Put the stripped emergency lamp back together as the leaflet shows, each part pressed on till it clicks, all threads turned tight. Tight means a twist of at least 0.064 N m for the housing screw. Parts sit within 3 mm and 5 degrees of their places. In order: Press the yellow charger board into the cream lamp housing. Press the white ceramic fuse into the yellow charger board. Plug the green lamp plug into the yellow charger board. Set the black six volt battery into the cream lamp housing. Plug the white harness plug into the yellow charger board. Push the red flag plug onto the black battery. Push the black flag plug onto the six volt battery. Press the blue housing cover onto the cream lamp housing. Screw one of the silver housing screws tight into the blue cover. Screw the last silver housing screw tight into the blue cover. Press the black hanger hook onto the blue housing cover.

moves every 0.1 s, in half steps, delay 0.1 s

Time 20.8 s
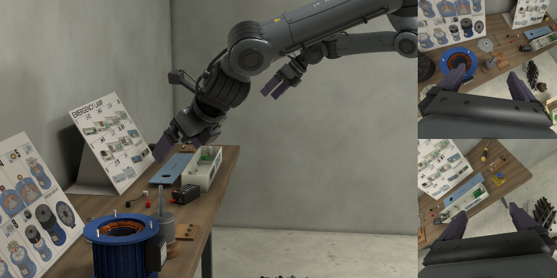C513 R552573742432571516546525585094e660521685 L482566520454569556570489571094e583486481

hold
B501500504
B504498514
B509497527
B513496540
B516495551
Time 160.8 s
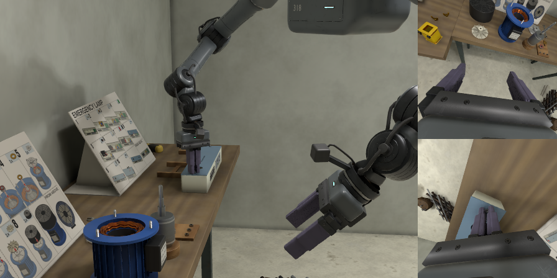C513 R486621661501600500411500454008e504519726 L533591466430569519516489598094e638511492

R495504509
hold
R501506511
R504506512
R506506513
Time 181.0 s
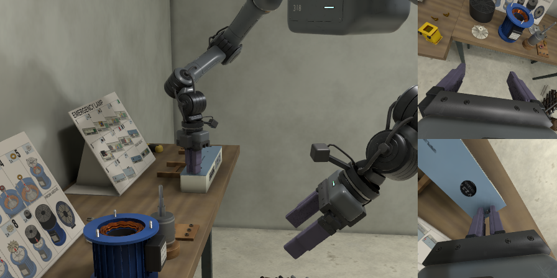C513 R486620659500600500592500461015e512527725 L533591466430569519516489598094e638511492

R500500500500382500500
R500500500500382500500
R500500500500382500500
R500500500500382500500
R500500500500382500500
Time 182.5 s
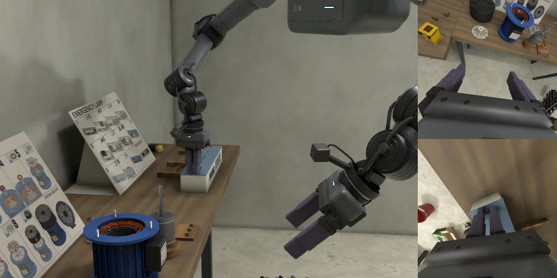C513 R486620660500600500402500518015e499515725 L533591466430569519516489598094e638511492

R500500500501390498485
R500500500500430500500
hold
hold
R501500498500500500500
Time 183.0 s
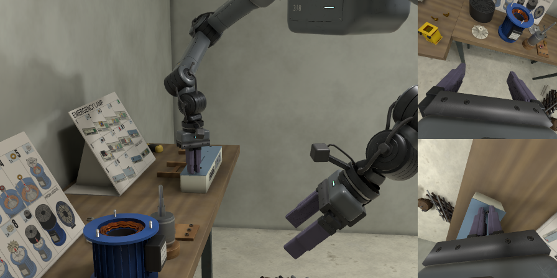C513 R486620660500600500411500455008e497514724 L533591466430569519516489598094e638511492

hold
hold
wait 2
R500500500500550500500
R500500500500600500500
R501500498500616500500
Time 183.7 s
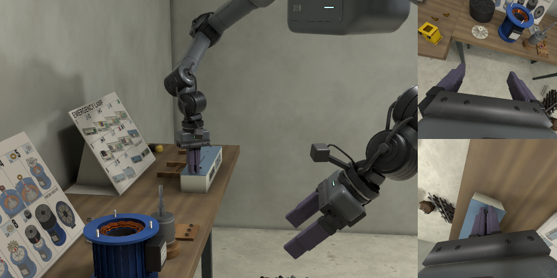C513 R486620660500600500402500479007e498515724 L533591466430569519516489598094e638511492

R501500498500618500500
R500500500499618502500
R500500500499618502500
R500500500500618500500
R500500500500618500500
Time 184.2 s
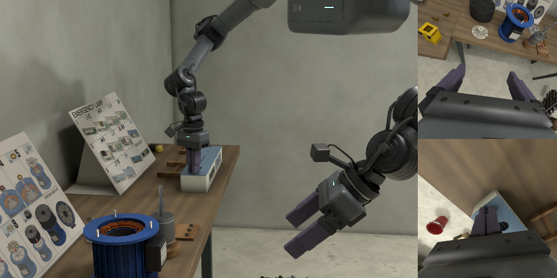C513 R486620660500600500438500579007e502518725 L533591466430569519516489598094e638511492

R500500500500618500500
R500500500500618500500
R500500500500618500500
R500500500500618500500
R500500500500618500500
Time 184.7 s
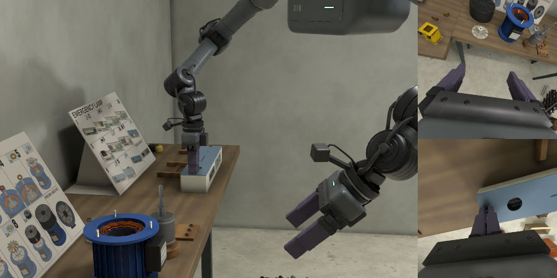C513 R486620659500600500544500590007e506522726 L533591466430569519516489598094e638511492

R500500500502618501500
R500500500502618501500
R500500500500618500500
R500502500500618500500
R500502500500618500500
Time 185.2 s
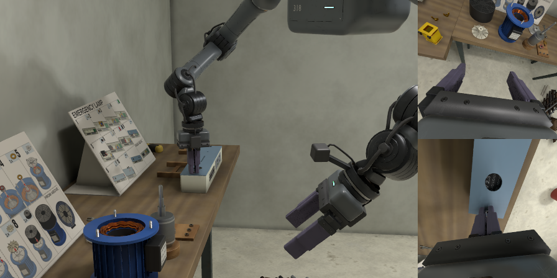C513 R486620659500600500600500500007e511526725 L533591466430569519516489598094e638511492

R500502500500618500500
R500502500500618500500
R500502500500620500500
R502502501500618500500
R502502501499618502500
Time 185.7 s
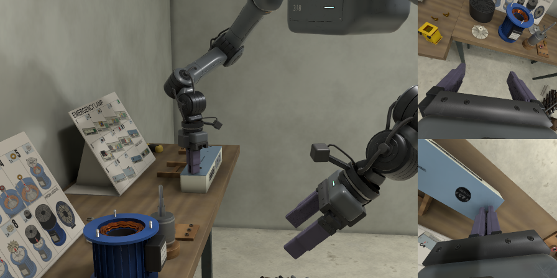C513 R486620659500600500543500410007e517532724 L533591466430569519516489598094e638511492

R502502501500610500510
R502502501500568500508
R500502500500524500500
hold
hold
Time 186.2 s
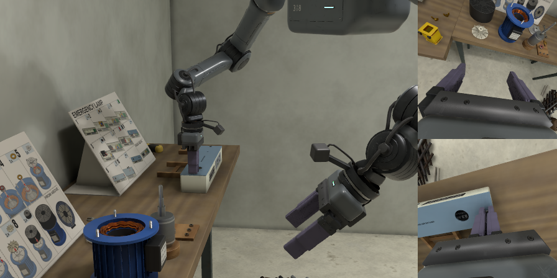C513 R486620659500600500480500402008e521535723 L533591466430569519516489598094e638511492

hold
hold
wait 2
R500498500500450500500
R500498500500400500500
R500500500500384500500
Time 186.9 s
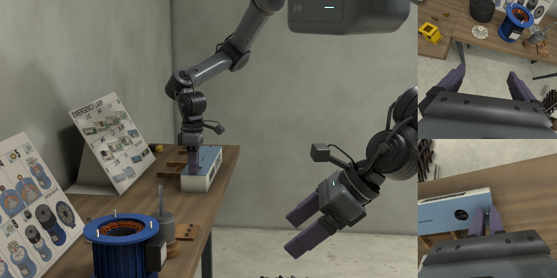C513 R486620659500600500506500400015e518532724 L533591466430569519516489598094e638511492

R500500500500382500500
R500500500500382500500
R500500500500382500500
R500500500500382500500
R500500500500382500500
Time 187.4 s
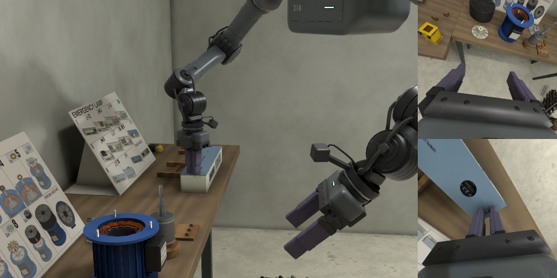C513 R486621659500600500592500462015e511527725 L533591466430569519516489598094e638511492

R500500500500382500500
R500500500500382500500
R500500500500382500500
R500500500500382500500
R500500500500382500500
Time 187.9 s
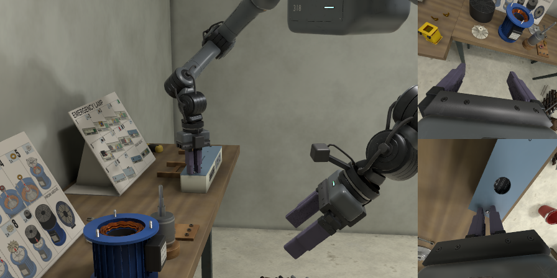C513 R486621659500600500575500566015e506522726 L533591466430569519516489598094e638511492

R500500500500382500500
R500498500500382500500
R500498500500382500500
R500500500500382500500
R500500500500382500500
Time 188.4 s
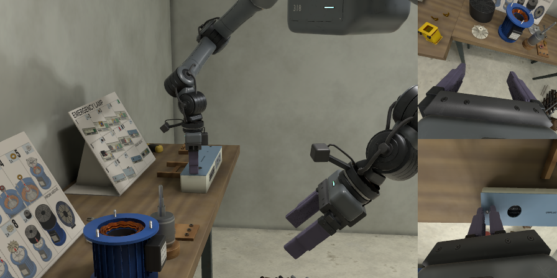C513 R486620659500600500473500596015e502518725 L533591466430569519516489598094e638511492

R500500500500382500500
R500500500500382500500
R500500500500382500500
R500500500500382500500
R498500499500382500500
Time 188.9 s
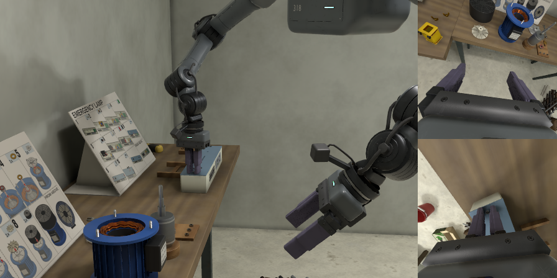C513 R486621659500600500402500517015e499515724 L533591466430569519516489598094e638511492

R500500500500390500485
R500500500500432500500
R500500500500476500500
hold
hold
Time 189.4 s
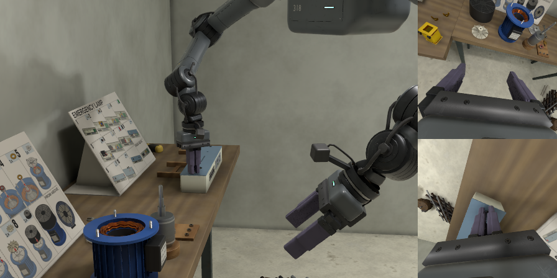C513 R486621660500600500411500455008e497514724 L533591466430569519516489598094e638511492

hold
R500500500500550500500
R500500500500600500500
R500500500500616500500
R500500500500618500500
R500500500500618500500
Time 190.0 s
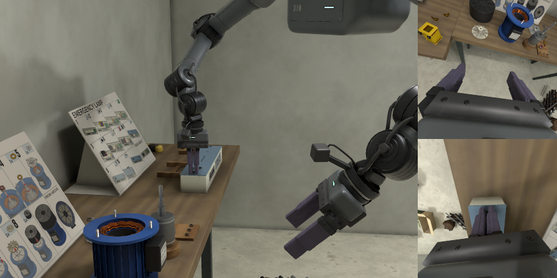C513 R486621660500600500403500523008e499516725 L533591466430569519516489598094e638511492

R500500500500618500500
R500500500500618500500
R500500500500618500500
R500500500500618500500
R500500500500618500500
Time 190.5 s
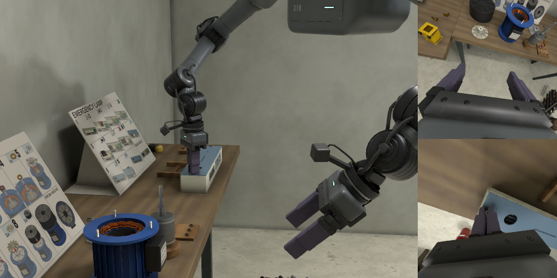C513 R486621659500600500479500598008e503520725 L533591466430569519516489598094e638511492

R500500500500618500500
R500500500500618500500
R500500500500618500500
R500500500500618500500
R500500500500618500500
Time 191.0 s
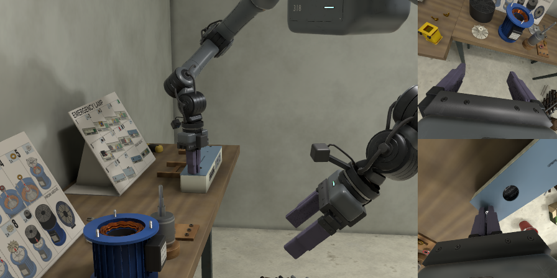C513 R486621659500600500579500562008e508523725 L533591466430569519516489598094e638511492

R500500500500618500500
R500500500502618501500
R500500500502618501500
R500500500500618500500
R502500501500618500500
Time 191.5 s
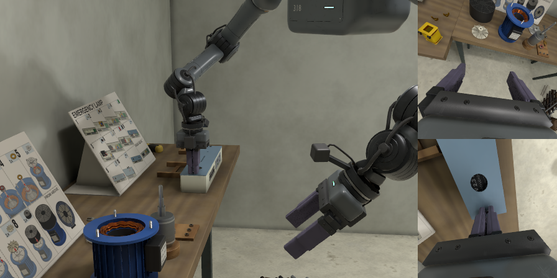C513 R486621659500600500590500456008e513528725 L533591466430569519516489598094e638511492

R502500501500618500500
R500500500500618500500
R500500500499618502500
R500500500499610502510
R500500500500570500508
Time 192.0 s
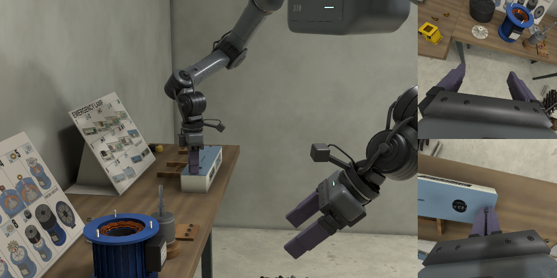C513 R486621659500600500501500400008e520534723 L533591466430569519516489598094e638511492

hold
hold
hold
hold
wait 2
R500498500500450500500
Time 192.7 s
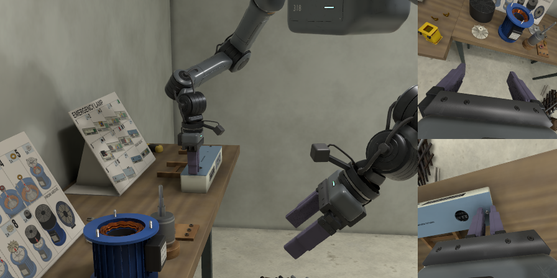C513 R486621659500600500480500402016e520535723 L533591466430569519516489598094e638511492

R500498500500402500500
R497500501500384500500
R500500500500382500500
R500500500500382500500
R500500500501382498500
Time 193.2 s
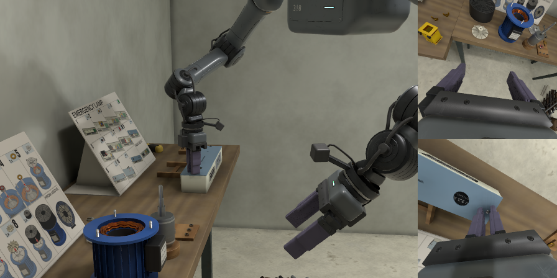C513 R486621659500600500567500425016e514529725 L533591466430569519516489598094e638511492

R500500500500382500500
R500500500500382500500
R500500500500382500500
R500498500500382500500
R500498500501382498500
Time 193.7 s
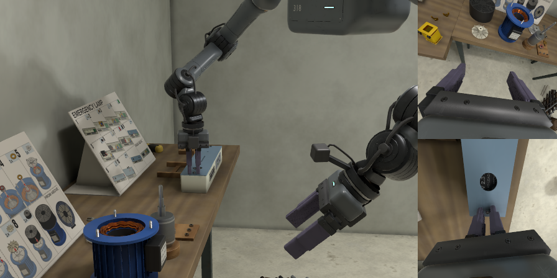C513 R486621659500600500596500527016e508524726 L533591466430569519516489598094e638511492

R500500500501382498500
R500500500500382500500
R500500500500382500500
R500500500500382500500
R500500500500382500500
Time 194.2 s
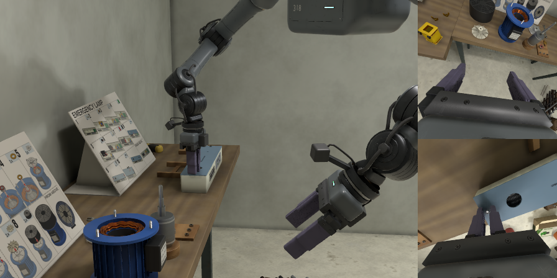C513 R486620659500600500517500598016e503520725 L533591466430569519516489598094e638511492

R500500500500382500500
R500500500501382498500
R500500500501382498500
R498500499498382499500
R500500500498382499500
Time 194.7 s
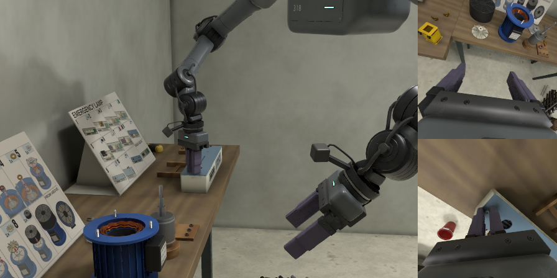C513 R486621659500600500419500559016e500516724 L533591466430569519516490598094e638511492

R502500501500382500500
R500500500500382500500
R500500500500390500485
R500500500500430500500
hold
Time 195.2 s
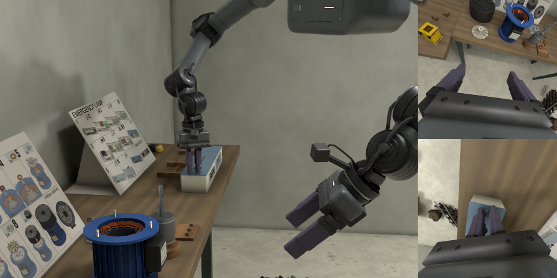C513 R486621660500600500409500459016e497514724 L533591466430569519516489598094e638511492

hold
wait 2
R500500500500500500500
hold
hold
R500500500500550500500
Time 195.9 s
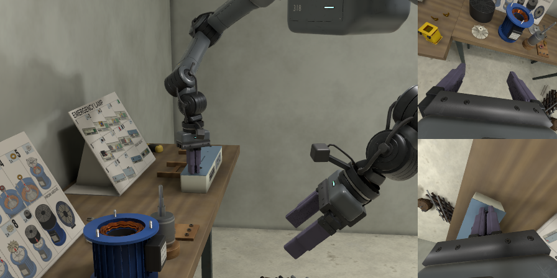C513 R486621660500600500411500455007e497514724 L533591466430569519516489598094e638511492

R500500500500600500500
R498500499500616500500
R498500499500618500500
R498500499500618500500
R498500499500618500500
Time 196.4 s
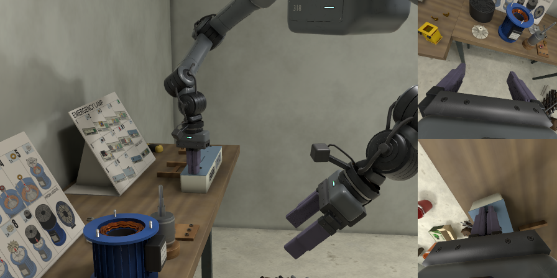C513 R486621660500600500416500554007e500517725 L533591466430569519516489598094e638511492

R500500500499618502500
R500500500499618502500
R500500500500618500500
R500500500500618500500
R500500500500618500500
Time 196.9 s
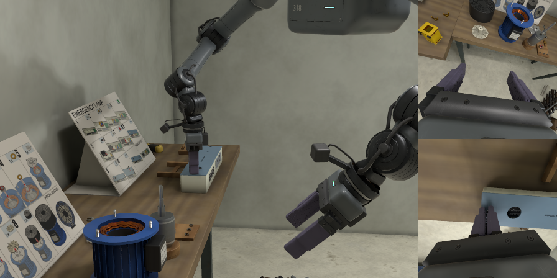C513 R486621659500600500512500599007e504520725 L533591466430569519516489598094e638511492

R500500500500618500500
R500500500500618500500
R500500500500618500500
R500500500500618500500
R500500500500618500500
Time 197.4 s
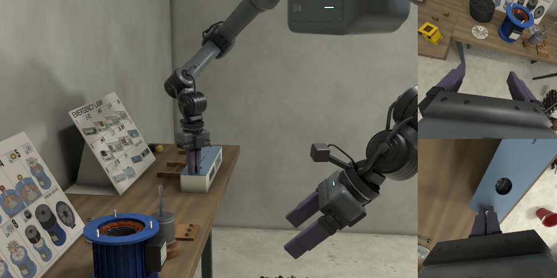C513 R486621659500600500594500533007e509524725 L533591466430569519516489598094e638511492

R500500500500618500500
R500500500500618500500
R500500500500618500500
R500500500500618500500
R500500500500618500500
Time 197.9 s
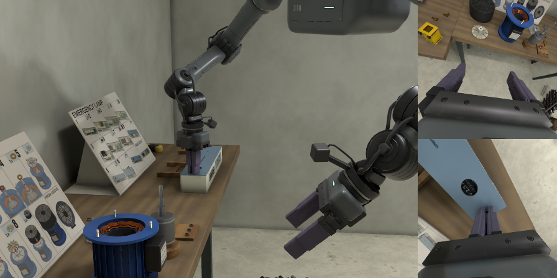C513 R486621659500600500571500429007e514529725 L533591466430569519516489598094e638511492

R500500500500618500500
R500500500500618500500
R500500500500610500510
R502500501500568500508
R500500500500524500500
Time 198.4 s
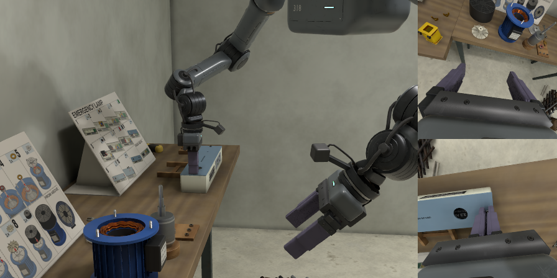C513 R486621659500600500482500402007e520535723 L533591466430569519516489598094e638511492

hold
R500500500
hold
hold
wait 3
R500500500500450500500
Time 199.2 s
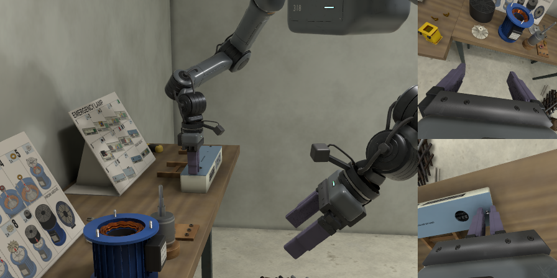C513 R486621659500600500480500402015e521535723 L533591466430569519516489598094e638511492

R500500500500400500500
R498500499500384500500
R498500499500382500500
R500500500500382500500
R502500501500382500500
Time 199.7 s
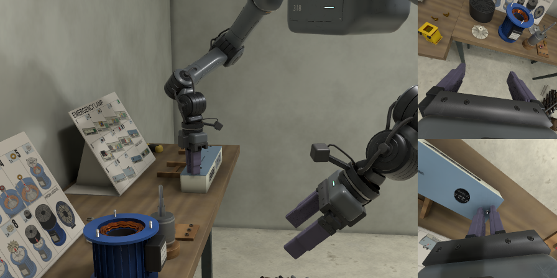C513 R486621659500600500575500433015e514529725 L533591466430569519516489598094e638511492

R500500500500382500500
R500500500500382500500
R500498500500382500500
R500498500501382498500
R500500500501382498500
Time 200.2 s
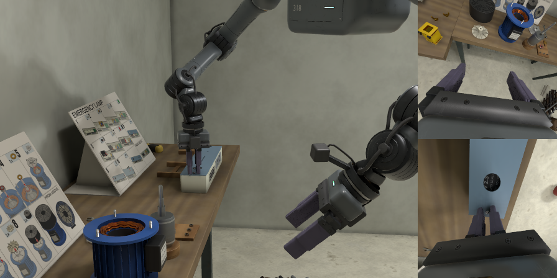C513 R486621659500600500592500538015e508524725 L533591466430569519516489598094e638511492

R500500500500382500500
R500500500498382499500
R500500500500382500500
R500500500500382500500
R500500500500382500500
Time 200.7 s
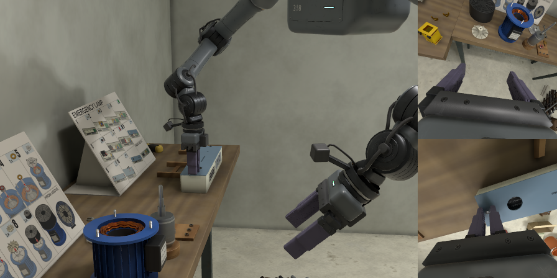C513 R486621659500600500506500600015e503520725 L533591466430569519516489598094e638511492

R499500502500382500500
R500500500500382500500
R501500498500382500500
R500500500500382500500
R499500502501382498500
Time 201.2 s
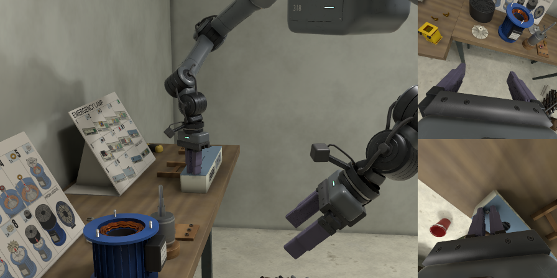C513 R486621659499600500413499549015e500516725 L533591466430569519516489598094e638511492

R500500500501382498500
R498500499500382500500
R500500500500390500485
R502500501500432500500
R501500498500476500500
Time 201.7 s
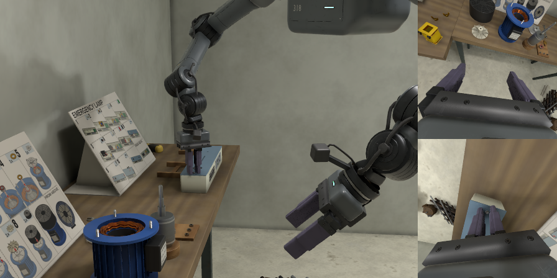C513 R486621660500600500410500456015e497514724 L533591466430569519516489598094e638511492

hold
hold
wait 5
R499500497
hold
hold
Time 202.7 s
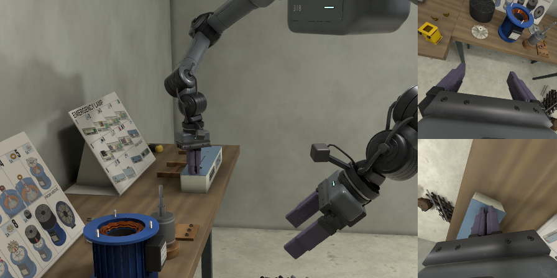C513 R486621660500600501411500455007e497514723 L533591466430569519516489598094e638511492

R499500497498550499500
R499500497498600499500
R498500499500616500500
R498500499500618500500
R498500499499618502500
